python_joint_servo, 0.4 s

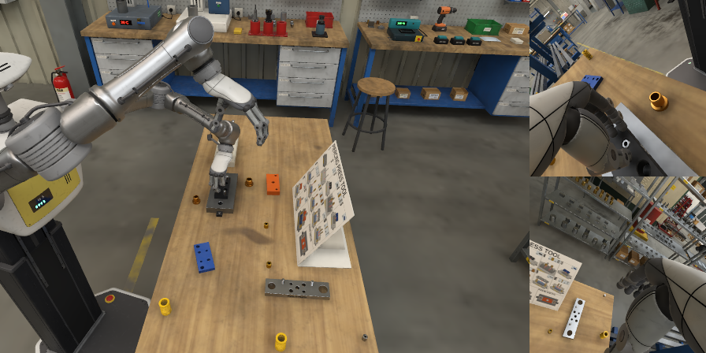R joints 121 23 -68 50 -100 92 -127, 659 130 573, 0 0 -100, 100 0 0, 104, tips 9 -10 133, 25 112 135, 7 113 135, -11 113 131. L joints 4 78 -14 107 111 -71 -78, 441 465 68, 3 -1 -100, 0 100 -1, 25, tips 15 -30 134, 26 -71 135, 6 -71 136, -11 -44 69. Torso joints 834. Base. Camera 918 -565 1031, -20 75 -63, 96 29 3
right.servo_j([2.105, 0.394, -1.183, 0.879, -1.741, 1.606, -2.212])
right.gripper.move(0.104)
right.move_thumb(0.009, -0.010, 0.133)
right.move_index(0.025, 0.112, 0.135)
right.move_middle(0.007, 0.113, 0.135)
right.move_ring(-0.011, 0.113, 0.131)
left.servo_j([0.069, 1.360, -0.250, 1.873, 1.943, -1.234, -1.353])
left.gripper.move(0.025)
left.move_thumb(0.015, -0.030, 0.134)
left.move_index(0.026, -0.071, 0.135)
left.move_middle(0.006, -0.071, 0.136)
left.move_ring(-0.011, -0.044, 0.069)
torso.move(0.834)
base.move(0.000, 0.000, 0.000)

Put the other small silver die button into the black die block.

right.servo_j([2.104, 0.394, -1.184, 0.880, -1.741, 1.605, -2.211])
left.servo_j([0.071, 1.420, -0.219, 1.905, 2.000, -1.239, -1.330])
left.move_thumb(0.015, -0.029, 0.134)
left.move_middle(0.006, -0.071, 0.135)
left.move_ring(-0.011, -0.044, 0.071)
